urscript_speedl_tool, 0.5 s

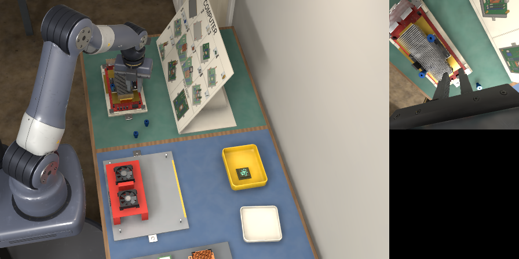R -113 1373 1183, 0 100 0, 99 0 -12, 22. Base. Camera 2269, 5 80 60, 100 -6 0

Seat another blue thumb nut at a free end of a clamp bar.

speedl(in_tool([-0.224, 0.050, 0.003, 0.00, 0.00, -0.54]), a=5)
rq_move(204)
set_base([0.000, 0.000, 0.000])
